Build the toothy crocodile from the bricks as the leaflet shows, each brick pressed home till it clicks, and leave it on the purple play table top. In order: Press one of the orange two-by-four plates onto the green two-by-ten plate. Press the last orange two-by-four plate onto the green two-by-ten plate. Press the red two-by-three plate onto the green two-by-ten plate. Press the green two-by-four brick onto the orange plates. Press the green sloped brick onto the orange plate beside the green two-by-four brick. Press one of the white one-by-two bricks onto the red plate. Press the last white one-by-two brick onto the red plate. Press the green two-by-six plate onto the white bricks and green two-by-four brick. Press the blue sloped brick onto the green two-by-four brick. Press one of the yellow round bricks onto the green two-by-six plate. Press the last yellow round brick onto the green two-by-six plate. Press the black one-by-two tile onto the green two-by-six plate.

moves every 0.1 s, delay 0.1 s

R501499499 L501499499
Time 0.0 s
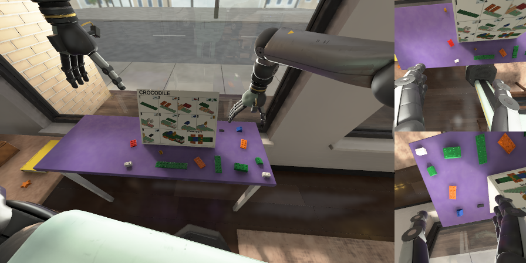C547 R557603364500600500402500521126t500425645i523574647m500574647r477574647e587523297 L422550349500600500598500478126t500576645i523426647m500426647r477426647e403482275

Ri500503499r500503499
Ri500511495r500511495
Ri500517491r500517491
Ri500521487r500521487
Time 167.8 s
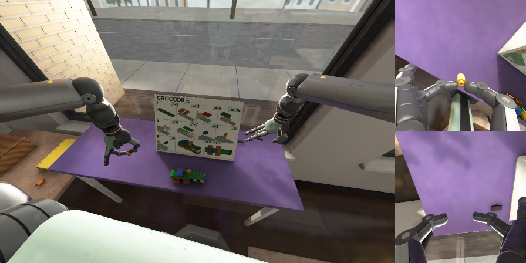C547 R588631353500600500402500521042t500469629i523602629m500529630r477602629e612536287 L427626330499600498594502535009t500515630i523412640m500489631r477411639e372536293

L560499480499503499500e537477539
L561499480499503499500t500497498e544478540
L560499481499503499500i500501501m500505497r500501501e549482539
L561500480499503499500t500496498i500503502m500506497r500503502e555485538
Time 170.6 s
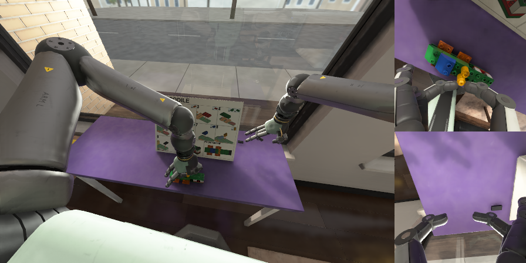C547 R588631353500600500402500521042t500469629i523602629m500529630r477602629e612536287 L489638312501600495596500526009t500515629i523411639m500488631r477410639e426529328

hold
hold
L499503500m500506497
L500505500i500502501r500502501
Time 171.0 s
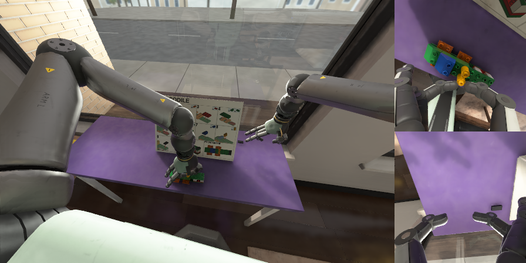C547 R588631353500600500402500521042t500469629i523602629m500529630r477602629e612536287 L489638312501600495596500526009t500515629i523411639m500488631r477410639e426530328

L500505500t500496498i500504503m500507497r500504502
L500505499i500507504m500508496r500506503
Lt500495498i500507504m500510495r500507504
Lm500511495r500506503
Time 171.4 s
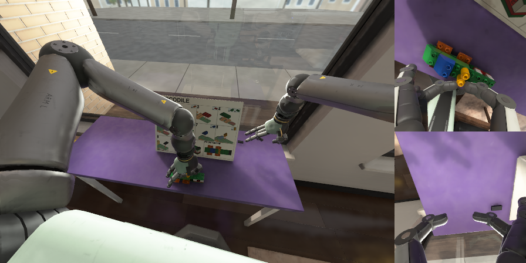C547 R588631353500600500402500521042t500469629i523602629m500529630r477602629e612536287 L490639313501600496596500526010t500515628i523416642m500488630r477416642e426531329

L499501499t500494498i500504502m500512494r500506503
L499499499t500495498m500510495r500503501
Lt500498499i500499500m500503498r500499500
Lt500500499i500498499m500499500r500497498
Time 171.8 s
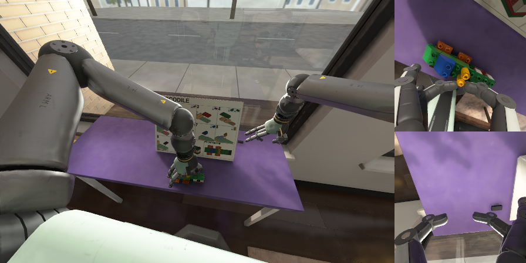C547 R588631353500600500402500521042t500469629i523602629m500529630r477602629e612536287 L489639312501600495596500526010t500515629i523418644m500488630r477419644e426530328

Lt500501500
Lm500498500r500498499
Lt500502500
hold
Lt500502500
L500498500t500501500i500497499m500499500r500498499
L500492500i500489493r500490494
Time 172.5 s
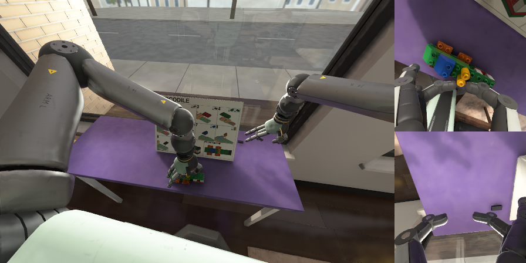C547 R588631353500600500402500521042t500469629i523602629m500529630r477602629e612536287 L489639312501600495596500526014t500517628i523417643m500486631r477417642e426530328

L500487499i500487491m500499500r500485491
L500490499i500488492r500485490
Li500489492r500490492
Li500493494r500495495
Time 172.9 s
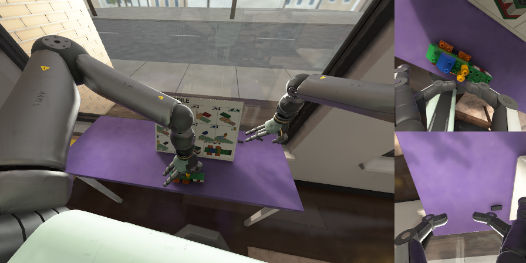C547 R588631353500600500402500521042t500469629i523602629m500529630r477602629e612536287 L489635312501600495596500526015t500517628i523403634m500485631r477402633e425528328

L499500499i500496496r500497498
Rt500502500m500499500 L499499499t500501501i500498498m500498500r500498498
Rt500503500i500500501m500497500 L497494500t500505501i500496496m500494500r500496496
Rt500506499i500497503m500493498r500496503 L494489501t500508501i500496496m500491500
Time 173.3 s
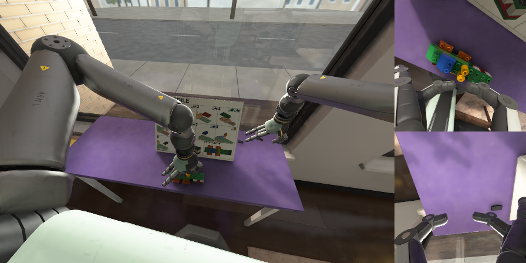C547 R588631353500600500402500521041t500470629i523603629m500528630r477602629e612536287 L489635312501600495596500526018t500518629i523401632m500483631r477399631e425528327

Rt500501500i500500501m500499500r500500499 L485487502t500511500m500489500
R499498499r500501499 L476488504t500511501m500490500
R498494500i500501499 L465488508e462493484
R497491502 L457489510501500500500
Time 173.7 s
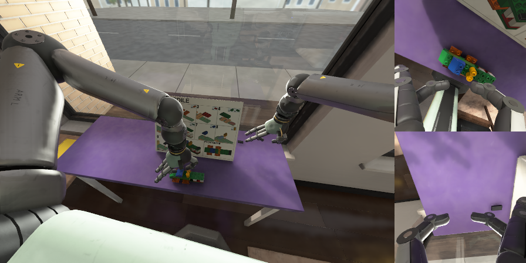C547 R587630353500600500402500521037t500471629i523601631m500527630r477602629e611535287 L479629315501600495596500526040t500529629i523402633m500472631r477398629e412524322

R493496508i500502498 L450489511i500496496
R488505514 L447490511501500501500t500501499
R483514520500499502500 L444490513502500501500e449505465
R481520524501498503500 L444490513
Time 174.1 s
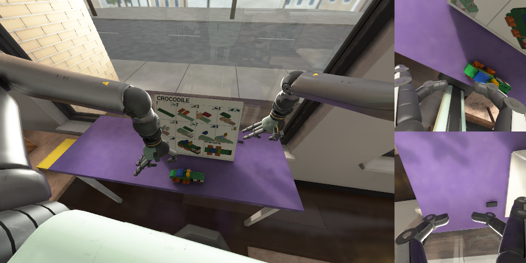C547 R583632360499600500402499521038t500471629i523600631m500527630r477603629e605537292 L457625320501600498596499526043t500531629i523402633m500470631r477398629e389526309

R480521522501498503500 L446490512501500501500i500496496
R480517518501499502500 L449491511501500502500
R480513514501499502500 L454491510
R480509509501499502500 L461492509
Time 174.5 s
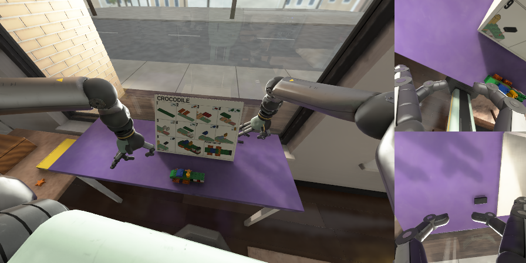C547 R574640368495600500402495518038t500471629i523600631m500527630r477603629e595544299 L434621325501600499597499526043t500531629i523402633m500470631r477398629e372534292

R478506505501499502500 L470494507501500501500i500496496e488506482
R476503502 L478495505e493499487
R480503499 L489497502e499494495
R486504499 L497498500e502496501
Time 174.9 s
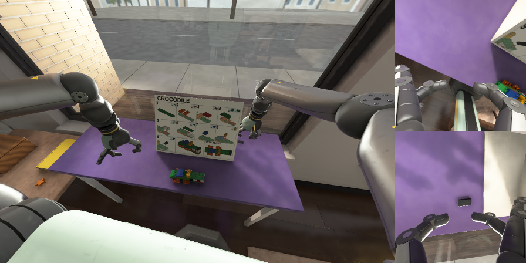C547 R564643370493600501402493517038t500471629i523600631m500527630r477603629e590546302 L425620328501600499597499526043t500531629i523402633m500470631r477398629e368536285

R494503499
Li500496496
hold
L500499499
hold
